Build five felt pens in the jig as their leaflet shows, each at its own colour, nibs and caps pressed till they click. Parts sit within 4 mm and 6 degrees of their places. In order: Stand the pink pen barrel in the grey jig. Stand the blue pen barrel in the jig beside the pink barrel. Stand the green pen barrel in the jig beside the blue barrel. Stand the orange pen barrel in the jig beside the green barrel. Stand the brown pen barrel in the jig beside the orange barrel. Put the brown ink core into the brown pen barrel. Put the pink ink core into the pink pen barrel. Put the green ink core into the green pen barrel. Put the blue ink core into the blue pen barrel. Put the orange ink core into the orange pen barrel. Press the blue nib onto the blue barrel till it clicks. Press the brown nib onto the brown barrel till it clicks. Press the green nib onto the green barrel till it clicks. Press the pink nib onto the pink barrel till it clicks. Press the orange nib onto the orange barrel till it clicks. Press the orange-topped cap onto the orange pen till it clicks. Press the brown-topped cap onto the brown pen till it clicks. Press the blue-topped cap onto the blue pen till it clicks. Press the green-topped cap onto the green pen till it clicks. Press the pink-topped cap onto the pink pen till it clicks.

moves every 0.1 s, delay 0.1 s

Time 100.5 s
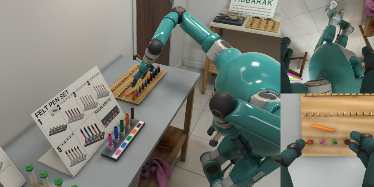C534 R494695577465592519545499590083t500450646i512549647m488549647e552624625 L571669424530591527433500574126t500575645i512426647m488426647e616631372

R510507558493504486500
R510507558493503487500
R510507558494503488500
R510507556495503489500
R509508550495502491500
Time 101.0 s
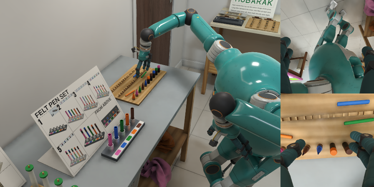C534 R501700609490599506550499587083t500450646i512549647m488549647e571631639 L571669424530591527433500574126t500575645i512426647m488426647e616631372

R508509542496501493500
R506510531498501495500
R504510519499501497500
R502507509
hold
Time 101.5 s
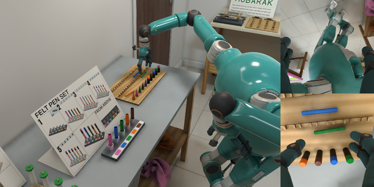C534 R505705626501600500552500585083t500450646i512549647m488549647e577633641 L571669424531591527433500574126t500575645i512426647m488426647e616631372

hold
hold
R500506501501501500500
R500513501
R501518501
R501519501
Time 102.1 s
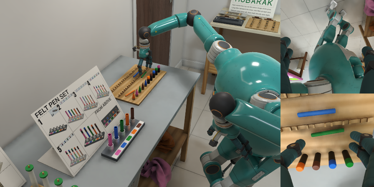C534 R505708627500600501553499585083t500450646i512549647m488549647e576634641 L571669424531591527433500574126t500575645i512426647m488426647e616631372

R500516500500501500500
R500512500
R500507500
hold
Rt500506500i500496500m500496500
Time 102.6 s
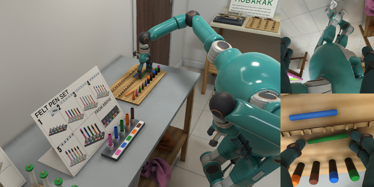C534 R506715627500600501553499585083t500450646i512550647m488550647e575634641 L571669424530591527433500574126t500575645i512426647m488426647e616631372

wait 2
Ri500495500m500495500
R501502501t500504500
Rt500499500i500495500
Ri500495500m500495500
Rt500499500i500499500m500499500
Rt500504500i500497500m500497500
Rt500507500i500496500m500495500
hold
Ri500495500
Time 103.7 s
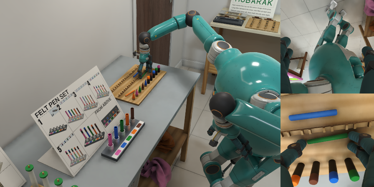C534 R506715627500600501553499585076t500453645i512546647m488546647e575634641 L571669424531591527433500574126t500575645i512426647m488426647e616631372

Rt500506500i500495500m500495500
Ri500494500
Rt500506500
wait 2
R501498500
R500494500500499499500
R494489495500497500500t500506500i500493500m500497500
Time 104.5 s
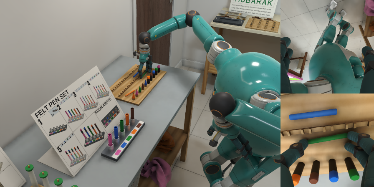C534 R506714627501600501553499585069t500456646i512544647m488540647e575634641 L571669424531591527433500574126t500575645i512426647m488426647e616631372

R488487490500493500500
R485490486500485500500
R482495484500478500500t500504500i500494500
R483497485500475500500t500503500m500501500
R485498487500475500500t500502500i500495500
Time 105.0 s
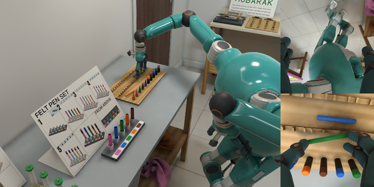C534 R498709621501600501529498596068t500456646i512545647m488538647e569633639 L571669424531591527433500574126t500575645i512426647m488426647e616631372

R486498488499475500500t500501500m500502500
R486499488499474500500e486497492
R487500488500474500500t500503500i500494500e486495491
R487499488500475501500t500506500i500493500m500498500e487498492
R487499488499475500500
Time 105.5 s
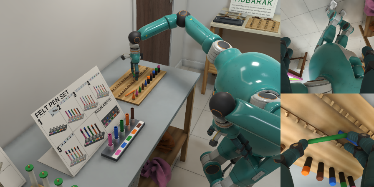C534 R491709614500600501481499598069t500455646i512544647m488540647e560632634 L570669424531591527433500574126t500575645i512426647m488426647e616631372

R487500489499475500500
R486500488500475500500
R486500487500475500500t500504500i500494500
R485500486500474500500m500501500
R484501486500475500500t500502500i500495500
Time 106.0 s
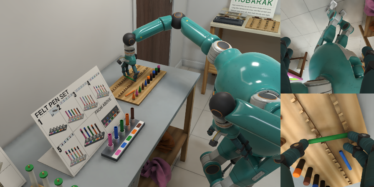C534 R483708607500600500438500578068t500456646i512545647m488538647e553633630 L571669424531591527433500574126t500575645i512426647m488426647e616631372

R485505487500480500500m500502500
R488508489499486500500
R493509494499493500500t500504499i500494499m500501500
R498508498t500505499i500493499m500499500
R500507500t500506499i500492499m500498500
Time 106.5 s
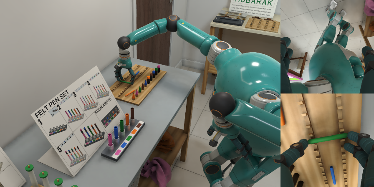C534 R477712602501600500419501558069t500456646i512544647m488539647e545635624 L570669424531591527433500574126t500575645i512426647m488426647e616631372

R500505500i500493500
Rt500504500i500494500m500499500
R501502501t500503500i500495500m500500499
Rt500502500m500501500
Ri500496500
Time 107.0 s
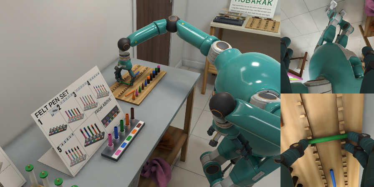C534 R476713602500600500419500558069t500456645i512544646m488540646e545636624 L571669424531591527433500574126t500575645i512426647m488426647e616631372

Rt500503500i500495500
Rt500505500i500494500m500498500
Rt500504500i500495500
Rt500501500i500498500m500499500
Rt500499500i500501500m500501500
Rt500497500i500502500m500503500
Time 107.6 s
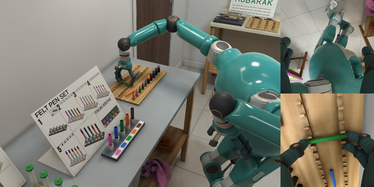C534 R477713602500600500419500558070t500456645i512545646m488541646e545636624 L571669424531591527433500574126t500575645i512426647m488426647e616631372

Rt500496500i500504500m500504500
Rt500495500i500505500m500504500
Rm500507500
Rt500497500i500502500
hold
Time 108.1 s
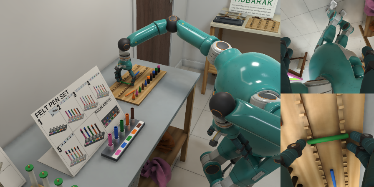C534 R477714602501600500419500558080t500450646i512550646m488546647e545636624 L571669424531591527433500574126t500575645i512426647m488426647e616631372

hold
hold
hold
R500498500
R500490500500501500500e500492498
R500482500501503500500e502491499
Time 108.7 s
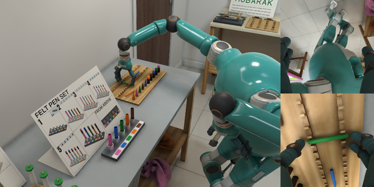C534 R477713602501600500419501558084t500449646i512550646m488550646e545636624 L570669424531591527433500574126t500575645i512426647m488426647e616631372

R499484499501513500500e502493499
R500491500500523500500t500506500i500496500m500496500
R499494500500527500500t500514500i500488500m500488500
R500496500500527500500t500513500i500488500m500488500
R500496499500527500500t500508500i500488500m500488500
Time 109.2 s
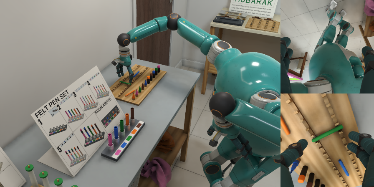C534 R477706602500600500443500582069t500457646i512544647m488544647e546633624 L571669424531591527433500574126t500575645i512426647m488426647e616631372

R500496499500528500500t500506500i500488500m500488500
R499496500501528500500t500511500i500488500m500488500
R499496500501527500500t500512500i500488500m500488500
R499497499500527500500t500512500i500488500m500488500
R499497499500528500500t500512500i500489500m500489500e500496498
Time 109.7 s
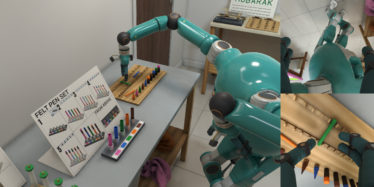C534 R476704602500600500492500600038t500472646i512527647m488527647e546632624 L571669424531591527433500574126t500575645i512426647m488426647e616631372

R499497499500528500500t500504499i500497499m500497499
R499499498500527500500t500503500i500497500m500497500
R499503498501524500500t500502500
R500507499501520500500t500506498i500496499m500496499
R500506500500511500500t500501500i500499500m500499500
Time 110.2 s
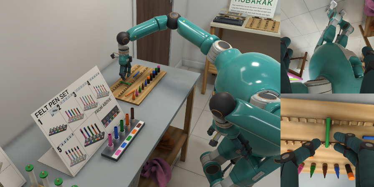C534 R476704601500600501540499592022t500480646i512519647m488519647e545631623 L571669424531591527433500574126t500575645i512426647m488426647e616631372

Rt500504499i500497499m500497499
Rt500500501i500499501m500499501
R500500500500500500500t500502500i500499500m500499500
R500501500t500499501i500501501m500501501
R500509500i500500501m500500501
R501518501i500500501m500500501
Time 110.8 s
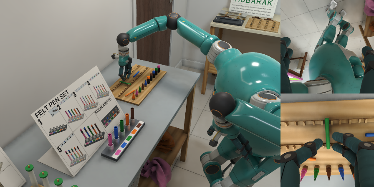C534 R476706601500600500546500589017t500483645i512517647m488517647e545631623 L571669424531591527433500574126t500575645i512426647m488426647e616631372

R501521501i500499500e497505499
R500518500t500504500i500495500m500495500e497503498
R500511500t500505500i500493499m500493499e498502499
R500505500t500505500
Rt500505500i500494500m500494500
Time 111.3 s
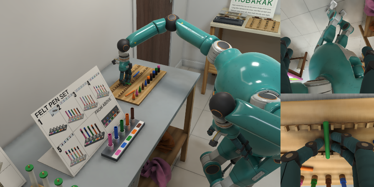C534 R476714601500600500546499589010t500485646i512513647m488513647e543634622 L571669424531591527433500574126t500575645i512426647m488426647e616631372

R500502500t500506500i500495500m500495500
Rt500501500i500498500m500499500
Rt500505498i500496498m500496498
Rt500510495i500493496m500493496
Rt500514493i500490495m500490495
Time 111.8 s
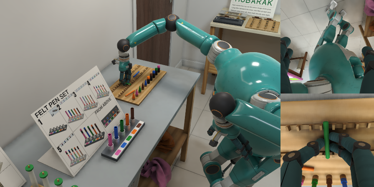C534 R476714601500600500546500589005t500488646i512510647m488510647e543634622 L571669424531591527433500574126t500575645i512426647m488426647e616631372

Ri500491496
R501502502i500491496
R501501502
R501498502
R501493501
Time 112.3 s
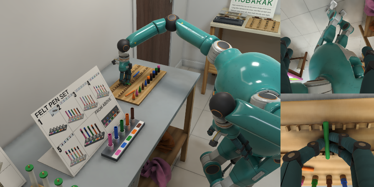C534 R476714601500600500546500589004t500489645i512509646m488509646e543634622 L571669424531591527433500574126t500575645i512426647m488426647e616631372

R500483498
R500476494500500501500
R500472481502500505500
R501473466505500509500
R502477453507500513500
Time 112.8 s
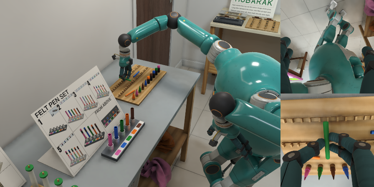C534 R476703595495600503546500589004t500489645i512509646m488509646e545630623 L570669424531591527433500574126t500575645i512426647m488426647e616631372

R503482444508500517500e494483486
R503486441510500520500e489480478
R504489440511500521500
R504490441511500523500
R503490442511500524500
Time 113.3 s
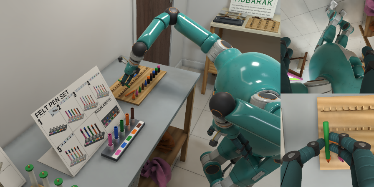C534 R476694565461590521546499589004t500489645i512509646m488509646e541621613 L571669424531591527433500574126t500575645i512426647m488426647e616631372

R502491443511500524500e473489439
R502491444512500524500e475492428
R502491444512500525500e479498421
R502492443512500525500e485505417
R501491442511500524500e493511414
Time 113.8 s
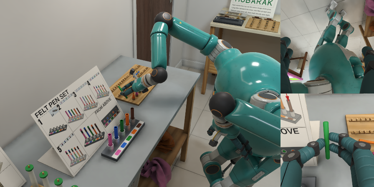C534 R476688534426556538546500589004t500489645i512509646m488509646e527616579 L571669424531591527433500574126t500575645i512426647m488426647e616631372

R501491441511500523500
R501491441511500521500e512515418
R501493442510500519500e520517422
R501492447508499517500e520520439
R501495455506499513500e518521455
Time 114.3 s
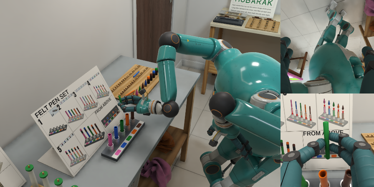C534 R475682502413514547547500588004t500489645i512509646m488509646e529624534 L571669424531591527433500574126t500575645i512426647m488426647e616631372

R501501467504499508500
R501505478503499504500
R500504489501500502500
R500502497
R500500500500499500500
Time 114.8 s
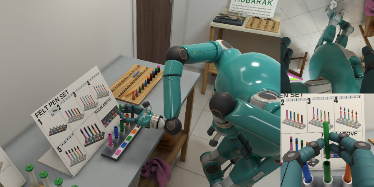C534 R475682489412502547547500588004t500489645i512509646m488509646e535634518 L571669424531591527433500574126t500575645i512426647m488426647e616631372

hold
hold
R501503498500500501500
R502505496501500502500
R502506497
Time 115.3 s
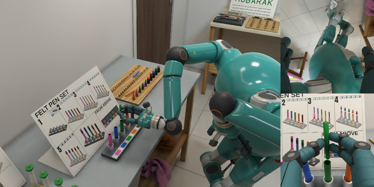C534 R476683488411501546546500589004t500489645i512509646m488509646e535634518 L571669424531591527433500574126t500575645i512426647m488426647e616631372

R500506499
R500507500
R500507500
R500509500
R500511500
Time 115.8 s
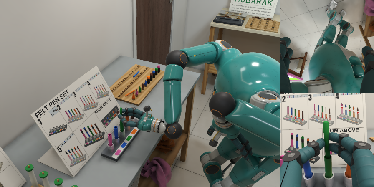C534 R476686487411500546546500589004t500489645i512509646m488509646e536637516 L571669424531591527433500574126t500575645i512426647m488426647e616631372

R500508500
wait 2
Rt500510496i500493497m500493497
Rt500503499i500497499m500497499
Rt500499500i500501500m500501500
Rt500498500i500502500m500502500
